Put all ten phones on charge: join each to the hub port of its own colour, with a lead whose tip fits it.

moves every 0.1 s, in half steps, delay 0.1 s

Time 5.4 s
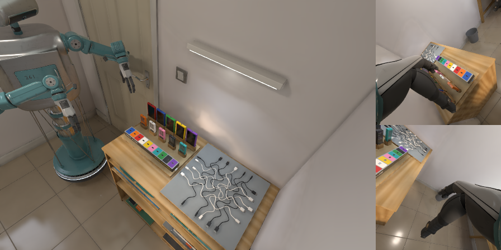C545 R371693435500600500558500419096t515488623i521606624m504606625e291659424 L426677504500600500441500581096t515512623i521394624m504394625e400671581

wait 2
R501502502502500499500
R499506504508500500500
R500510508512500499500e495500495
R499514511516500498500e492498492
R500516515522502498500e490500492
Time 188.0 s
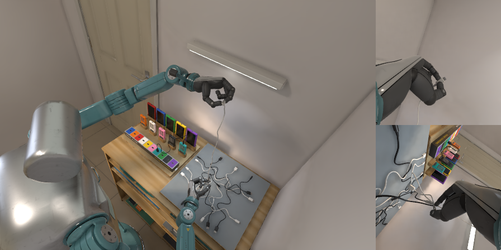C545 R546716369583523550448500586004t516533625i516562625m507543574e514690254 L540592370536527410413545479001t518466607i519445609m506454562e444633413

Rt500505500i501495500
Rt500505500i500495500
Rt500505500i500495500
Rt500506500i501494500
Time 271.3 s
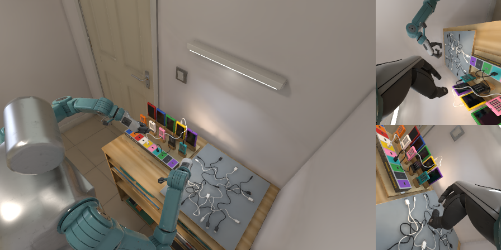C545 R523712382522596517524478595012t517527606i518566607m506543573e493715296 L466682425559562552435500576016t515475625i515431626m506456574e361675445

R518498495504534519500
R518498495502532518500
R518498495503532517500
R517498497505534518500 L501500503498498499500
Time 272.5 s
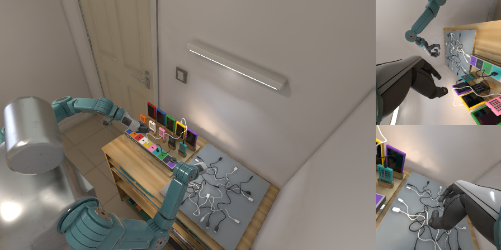C545 R533712378493598519588497547016t517525607i517568608m506543574e489715312 L466682425559562552434501575016t515475625i515431626m506456574e361675445

R522520486499536504500
R524526485499536502500
R526530483497538501500
R527532482497538501500
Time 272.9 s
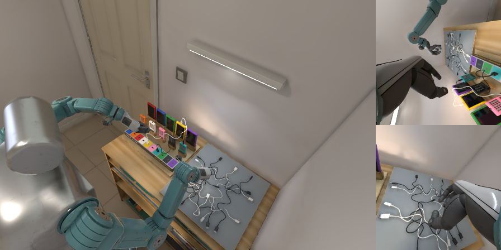C545 R538716375495598521597500524016t517525607i517568608m506543574e487716313 L466682425559562552434501575016t515475625i515431626m506456574e361675445

R527532482498538499500
R527532482498538499500
R524532482498538499500
R526532483496538499500
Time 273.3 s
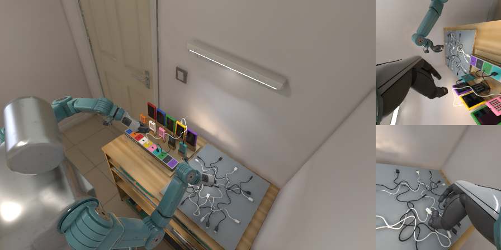C545 R544724371501598520600500492016t517525607i517568608m506543574e484718314 L466682425559562552434501575016t515475625i515431626m506456574e361675445

R526534483496538499500e498498506
R523540484498534499500e504498493
R518548483498528499500e499504490
R513560485498520499500e488510489
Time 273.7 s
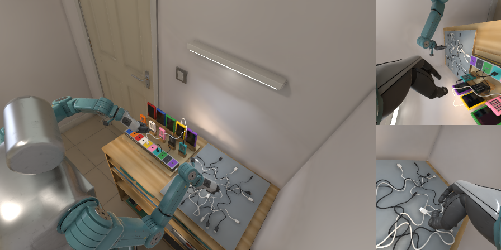C545 R549731368506598517595500470016t517525607i517568608m506543574e484718315 L466682425559562552434501575016t515475625i515431626m506456574e361675445

R506568487500512500500e482514488
R499568490500506500500e480514484
R498560492
R499544494
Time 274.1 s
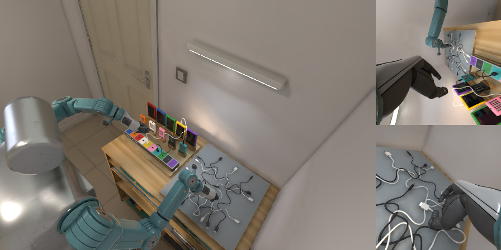C545 R550746365507599516593500462016t517525607i517568608m506543574e480721311 L466682425559562552434501575016t515475625i515431626m506456574e361675445

R498528496
R498512499
R500504500
hold
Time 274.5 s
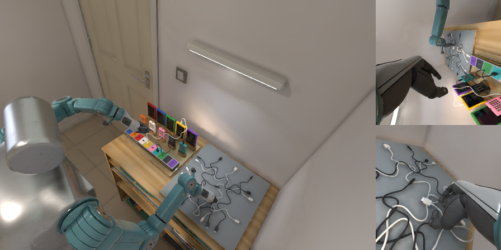C545 R550750365507598516593499462016t517525607i517568608m506543574e479722310 L466682425559562552434501575016t515475625i515431626m506456574e361675445

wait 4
R508502510500496500500
R514508519500492500500
R516514523500490500500
R514520522502490501500
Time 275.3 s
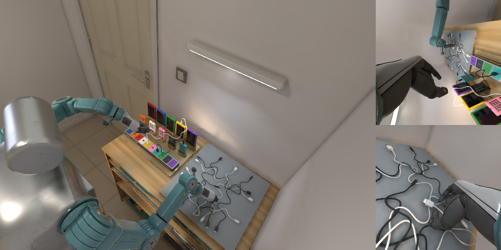C545 R551751367507598516594499465016t517525607i517568608m506543574e480721311 L466682425559562552434501575016t515475625i515431626m506456574e361675445

R509518516
R503514507
hold
hold
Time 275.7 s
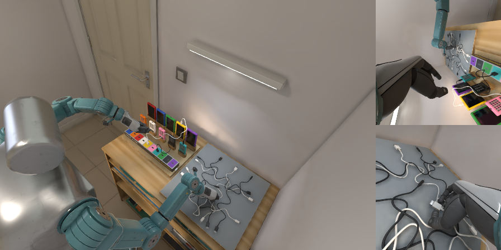C545 R553755370505598517595500469016t517525607i517568608m506543574e481720313 L466682425559562552434501575016t515475625i515431626m506456574e361675445

R500502500
hold
hold
Rt500505500i500495500
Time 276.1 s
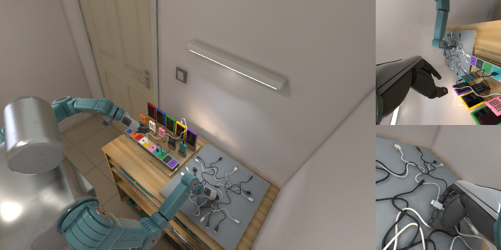C545 R553755370505598517595500469016t517525607i517568608m506543574e481720313 L466682425559562552434501575016t515475625i515431626m506456574e361675445

hold
Ri500495500
Rt500502500i500495500
Rt500502500i501495500
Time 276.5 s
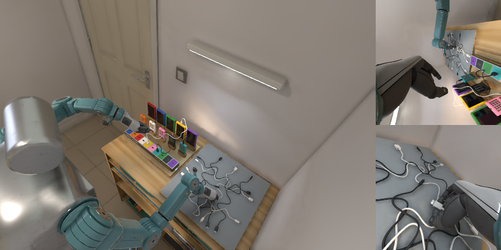C545 R553755370505598517595500469009t517529607i518564608m506543574e481720313 L466682425559562552434501575016t515475625i515431626m506456574e361675445

Rt500502500i501494500
Rt500503500i501494500
Rt500501500i500498499
Rt501507496i501491495m500500499 L500500500
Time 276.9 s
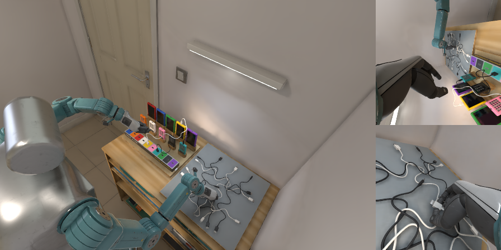C545 R554755370506598517595500469005t517532607i518561609m506543574e481720313 L466682425559562552434501575016t515475625i515431626m506456574e361675445

Rt502515492i503484490m500500497
Rt503521488i505479486
Rm500500497
R500496500m500500497
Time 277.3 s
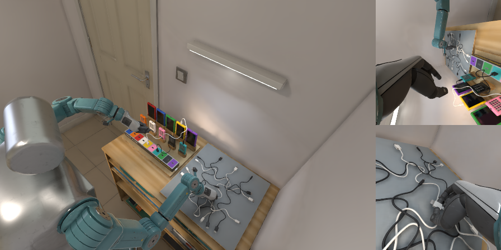C545 R553755370505598517595500469002t518534606i519558608m507543572e481720313 L466682425559562552434501575016t515475625i515431626m506456574e361675445

R500492500m500500497
R502482501m500500497
R502472504
R503464509m500500497
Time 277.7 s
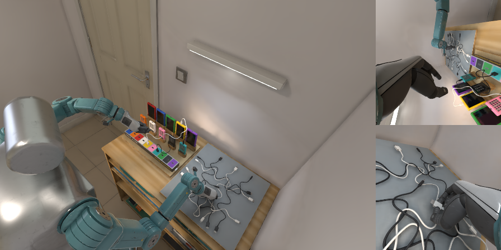C545 R553753370505598517595500469002t518534606i518558608m507543568e481720313 L466682425559562552434501575016t515475625i515431626m506456574e361675445

R504460512
R503466509m500500497
R501482506
hold
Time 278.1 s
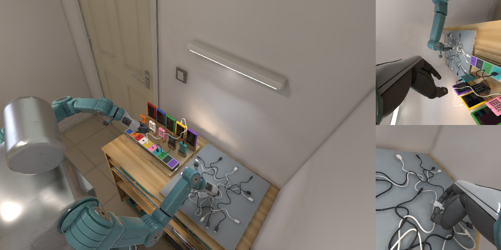C545 R554745372505598517595500469002t518534606i518558608m507544565e483718316 L466682425559562552434501575016t515475625i515431626m506456574e361675445

R500500500m500501498
hold
R500496500 Lt500493500i500506500
R497492501503496499500
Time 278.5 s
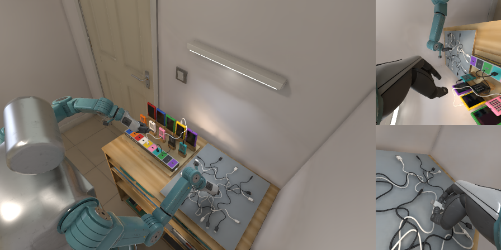C545 R554745372505598517595500469002t518534606i518558608m507544563e483718316 L466682425559562552434501575016t515474625i515431626m506456574e361675445

R494482501506492499500 Lt500493500i500506500
R491472499508486498500 Lt500494500i500506500
R487460498513482499500 Lt500494500i500506500
R484448499517476499500e506504470 Lt500498499i500503499
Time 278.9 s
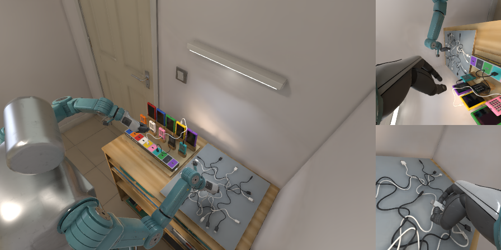C545 R552739372505597524598501478002t518534606i518558608m507544562e483719313 L466682425559562552434501575001t515465625i516440626m506457574e361675445

R483442501519474501500e507502468 Lt501490497i502510497m500500499
R483440501520474499500e509502472 Lt500499500i500502500m500500501
R482444502517474499500e506502477
R484452502514478500500
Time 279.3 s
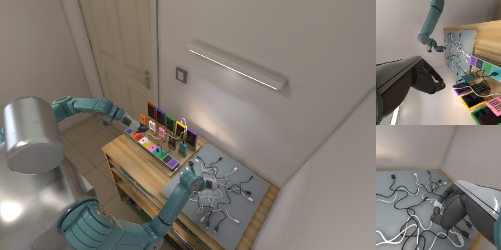C545 R548728373500593536600502495002t518534606i518558608m507544562e484719308 L466682425559562552434501575000t515461624i516445625m506457574e361675445

R488462499513482499500 Lt500501500
R493476500510488499500
R497486501504494501500
R499494502502498501500
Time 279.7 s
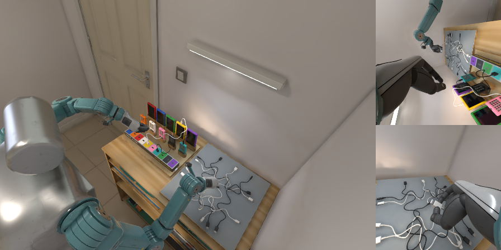C545 R546720373496590543600501507002t518534606i518558608m507544562e485719305 L466682425559562552434501575000t515462624i516444626m506457575e361675445

hold
hold
B500500496
B500500483
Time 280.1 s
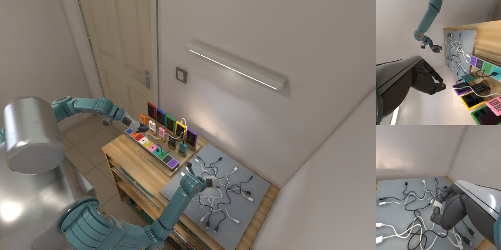C545 R546720373496590543600501507002t518534606i518558608m507544562e485719305 L466682425559562552434501575000t515462624i516444626m506457575e361675445

B501500465
B501500451
B501500447
B501500452
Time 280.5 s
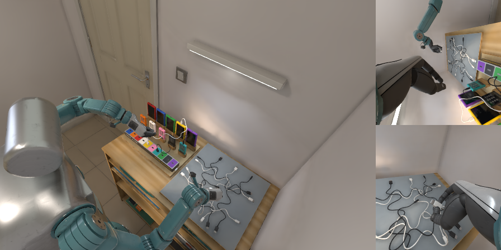C545 R551720356501590544600501496002t518534606i518558608m507544562e483719297 L477682416565562544443501582000t515462624i516444626m506457575e373675447

B501500466
B500500485
hold
hold
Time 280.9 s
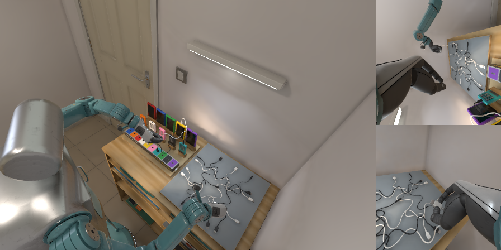C545 R554720342504590544599502487002t518534606i518558608m507544562e480719287 L485682409568562539450500587000t515462624i516444626m506457575e386675449

hold
hold
hold
hold
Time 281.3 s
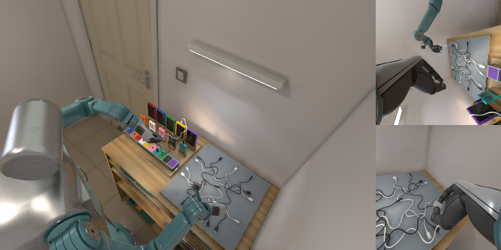C545 R553720343504590543599501488002t518534606i518558608m507544562e480719288 L485682409568562539450501587000t515462624i516444626m506457575e386675449

R499496502500498500500
R498494504 L501502498
R495488507502494501500 L500506496501500498500
R494484510504492502500 L499508493502500496500
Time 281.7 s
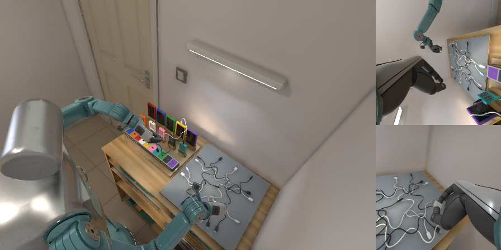C545 R553719343503590544599502489002t518534606i518558608m507544562e481719288 L485682409568562539450501587000t515462624i516444626m506457575e386675449

R492478514506490500500 L499508493502502496500
R491474516506488500500 L499510491502502496500
R488468519506484500500 L499512491502502494500
R486464522508482501500 L500514489502502494500
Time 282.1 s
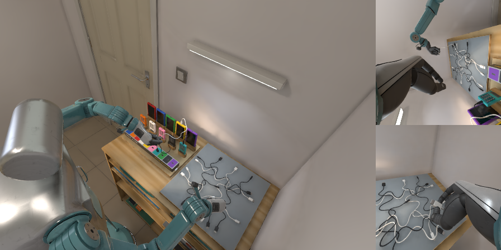C545 R551714346499588547600502497002t518534606i518558608m507544562e482718289 L485684407570559539451501587000t515462624i516444626m506457575e385677448

R484458528510478502500 L499518487504502495500
R483454532509476504500 L499520482503502493500
R482446534510474502500 L499522482504502491500
R478442537512472503500 L499524482504502491500
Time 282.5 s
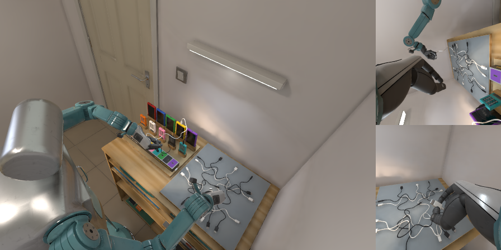C545 R547705353490585552599504514002t518534606i518558608m507544562e486715291 L485688404574555539452501588000t515462624i516444626m506457575e384681447

R477438540512470503500 L499526480504502491500
R475434544514468504500 L500526478504502491500
R475432546514466502500 L498528478506502492500
R475430546516464502500 L498530478506502490500
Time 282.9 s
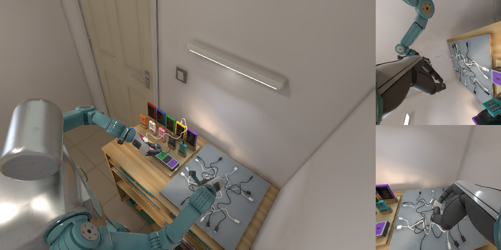C545 R541691362476579556593503536002t518534606i518558608m507544562e492709298 L485693400578548540453502588000t515462624i516444626m506457575e383687445

R475428546516464504500 L499530476505504489500
R473428545516464504500e535454521 L498530478505504489500
R472430542516466502500e532454516 L498530478505502489500
R472432536516466502500e529456514 L499530476506502490500
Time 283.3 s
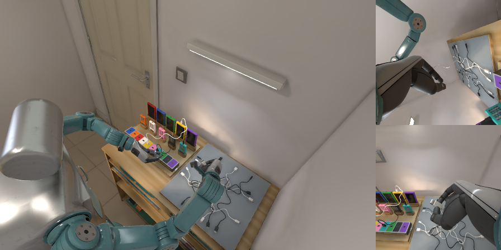C545 R535675372459572556580499560002t518534606i518558608m507544562e499700304 L485699395582540540456502590000t515462624i516444626m506457575e381694441

R470432531517466505500e526456515 L499530476506502490500
R470432526517468505500e519458521 L500530478505502489500
R467432523519468506500e514462523 L498530478505504489500
R466434520519468506500e515462515 L498530478505504489500
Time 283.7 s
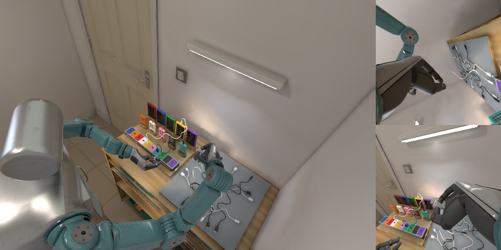C545 R528660378444564552563493577002t518534606i518558608m507544562e505691308 L485705390586532540457502590000t515462624i516444626m506457575e379702436

R466436514518468508500e513464516 L498530478506502490500
R464436509518468508500 L501530477506502490500
R462436504520470508500 L501530477505504489500
R461438501520470508500e505474513 L498530478505504489500
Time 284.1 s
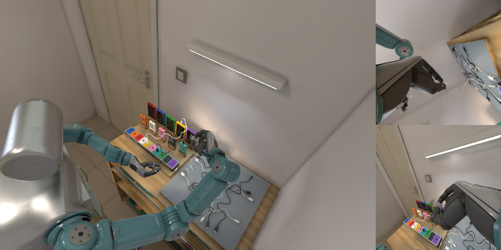C545 R518644380427553544542483589002t518534606i518558608m507544562e507681314 L485712384589522539460501592000t515462624i516444626m506457575e375711428

R460440497520470510500e505476509 L498528478505502489500
R460442492520472510500 L500528478506502492500
R459446489520474510500 L499526480504502491500
R462450488520474510500e501486509 L499526482504502491500
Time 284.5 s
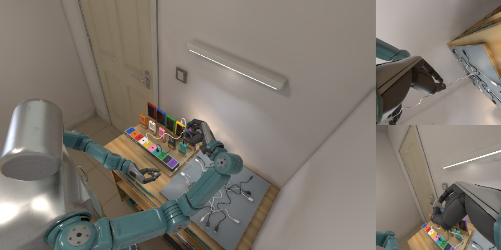C545 R509631378416541535524471593002t518534606i518558608m507544562e507677318 L485718380591515538461501592000t515462624i516444626m506457575e371716421

R467454486518476510500e504486502 L501522483504502491500
R470458488514480508500e504486502 L501520483503502493500
R472464490512482507500e503490503 L499518487502502494500
R475468492512484507500e500492506 L500516489502502494500
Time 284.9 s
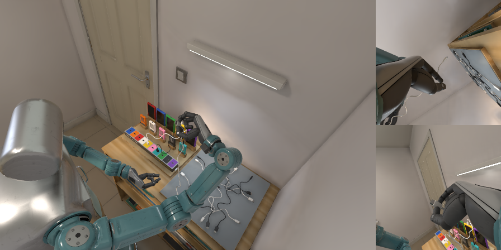C545 R503623376409534526513463592002t518534606i518558608m507544562e508675318 L485722377592509537463501593000t515462624i516444626m506457575e369719416

R479472493511486505500e497492512 L500514489504502495500
R482474492509488504500e500492506 L499512491
R484480496507490505500e503494499 L499510493502500496500
R488484497505492504500e502496496 L500506494
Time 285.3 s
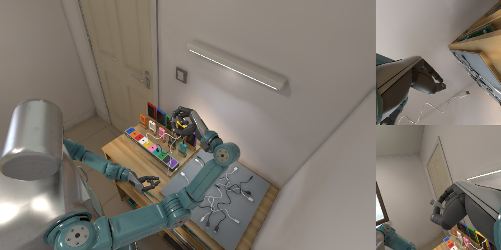C545 R498617374406529519505457590002t518534606i518558608m507544562e508673319 L485724375593505536464500593000t515462624i516444626m506457575e368722412

R491490496504494502500 L500506496501500498500
R494494498504496502500 L501504498
R498496499
hold
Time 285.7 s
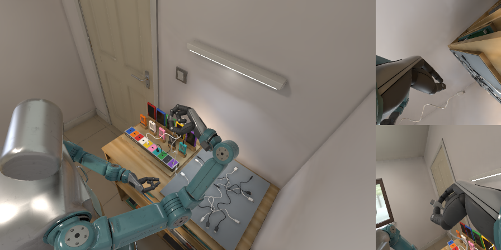C545 R497615373405526516502454589002t518534606i518558608m507544562e508672319 L485725374593504536464500593000t515462624i516444626m506457575e367723410

hold
hold
hold
hold
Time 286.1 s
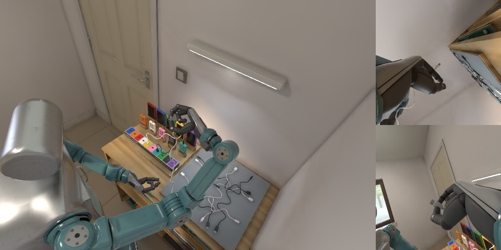C545 R497614373405526516502454589002t518534606i518558608m507544562e508672319 L485725374593504536464500593000t515462624i516444626m506457575e367723410

hold
hold
hold
hold
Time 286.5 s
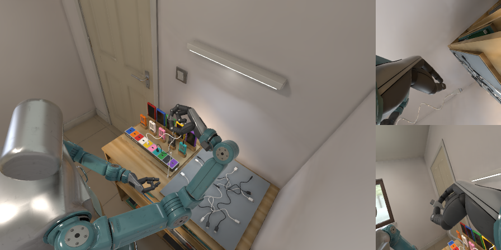C545 R497614373405526516502454589002t518534606i518558608m507544562e508672319 L485725374593504536464500593000t515462624i516444626m506457575e367723410

hold
hold
hold
hold
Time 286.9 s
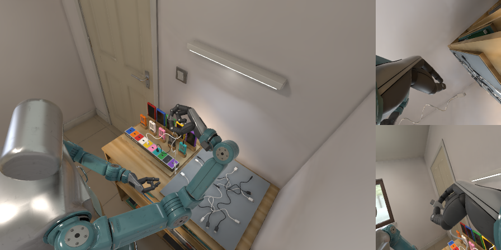C545 R497614373405526516502454589002t518534606i518558608m507544562e508672319 L485725374593504536464500593000t515462624i516444626m506457575e367723410

hold
hold
hold
hold
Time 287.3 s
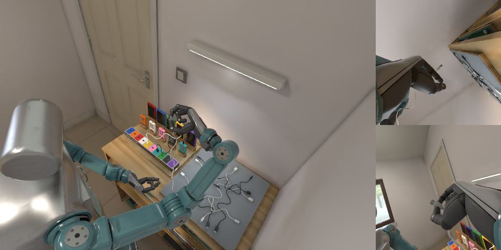C545 R497614373405526516502454589002t518534606i518558608m507544562e508672319 L485725374593504536464500593000t515462624i516444626m506457575e367723410

hold
hold
hold
hold
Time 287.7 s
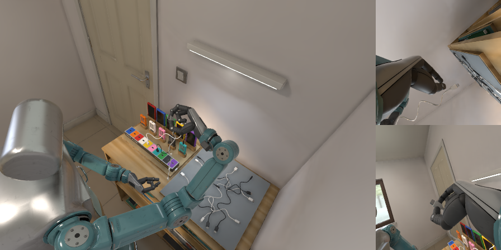C545 R497614373405526516502454589002t518534606i518558608m507544562e508672319 L485725374593504536464500593000t515462624i516444626m506457575e367723410

hold
hold
hold
hold
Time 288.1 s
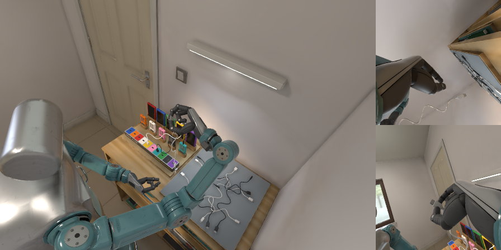C545 R497614373405526516502454589002t518534606i518558608m507544562e508672319 L485725374593504536464500593000t515462624i516444626m506457575e367723410

hold
hold
hold
hold
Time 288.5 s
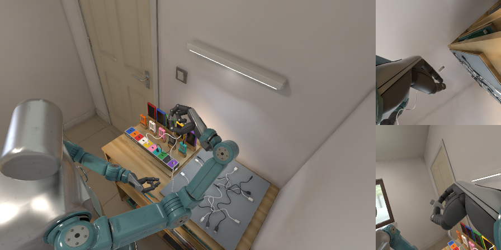C545 R497614373405526516502454589002t518534606i518558608m507544562e508672319 L485725374593504536464500593000t515462624i516444626m506457575e367723410

hold
hold
hold
hold
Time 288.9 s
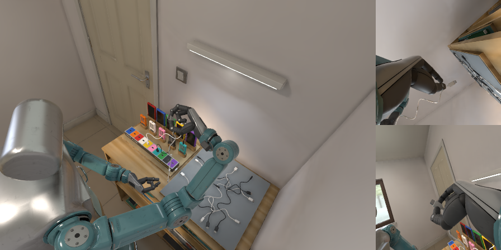C545 R497614373405526516502454589002t518534606i518558608m507544562e508672319 L485725374593504536464500593000t515462624i516444626m506457575e367723410

hold
hold
hold
hold
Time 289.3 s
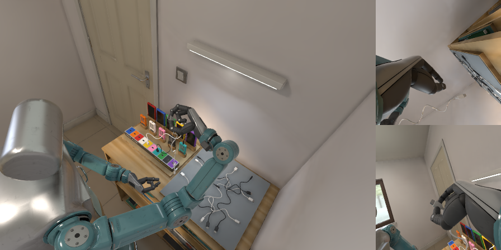C545 R497614373405526516502454589002t518534606i518558608m507544562e508672319 L485725374593504536464500593000t515462624i516444626m506457575e367723410

hold
hold
hold
hold
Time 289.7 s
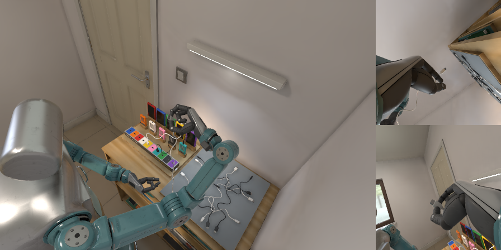C545 R497614373405526516502454589002t518534606i518558608m507544562e508672319 L485725374593504536464500593000t515462624i516444626m506457575e367723410

hold
hold
hold
hold
